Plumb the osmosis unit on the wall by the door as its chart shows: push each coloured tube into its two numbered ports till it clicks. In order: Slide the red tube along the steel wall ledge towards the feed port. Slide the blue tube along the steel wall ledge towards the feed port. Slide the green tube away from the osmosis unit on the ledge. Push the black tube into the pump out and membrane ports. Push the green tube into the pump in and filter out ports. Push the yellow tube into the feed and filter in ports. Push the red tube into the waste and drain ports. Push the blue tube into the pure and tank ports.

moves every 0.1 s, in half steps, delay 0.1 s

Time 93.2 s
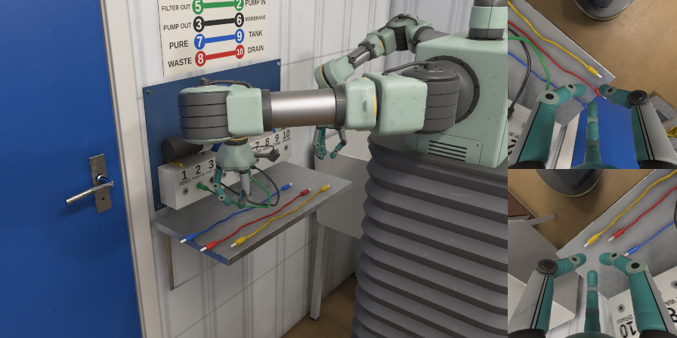C523 R555628579500600499408500538024t500480647i518510647m483510647e613542609 L491628502501600500553500415024t500520647i517490646m482490647e484554434

R482552477497540501500 L519552525503450499500
R482552477497540501500 L520552523503452497500
R482554477499538502500 L518554523503454499500
R483558480499534502500 L517558520503458499500
R488566486499526502500 L512564516501466498500
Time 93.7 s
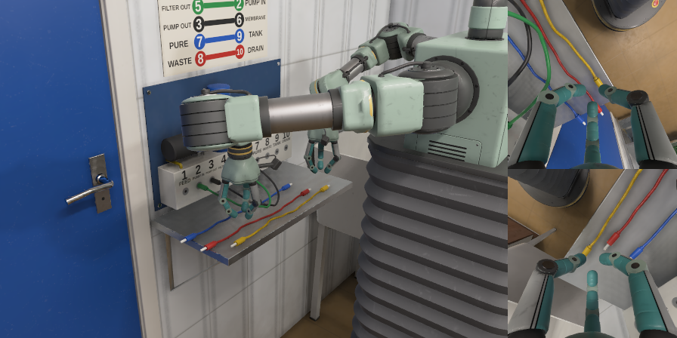C523 R551638575499600498420500560024t500480647i518510647m483510647e607548606 L494638507502600502577500436024t500520647i517490646m482490647e484560439

R495570490499518502500 L509570511501478498500
R497568495 L506566506
R501558498 L506558502
R503542499 L504542499
R503528499 L503526499
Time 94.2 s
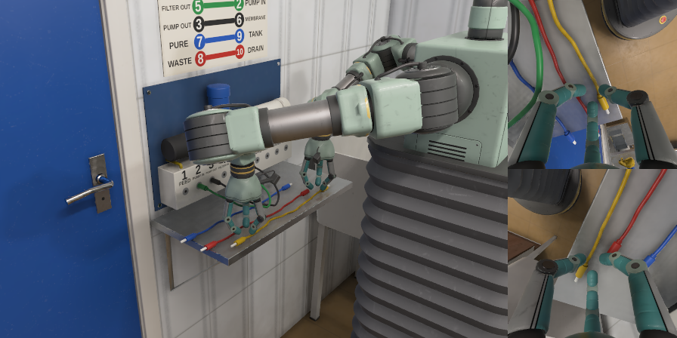C523 R549651574498600498427500568024t500480647i518510647m483510647e604557605 L495651509503600502584499446024t500520647i517490646m482490647e485567442

L503512499
L503504499
hold
Rt500499500
L503502499500500500500
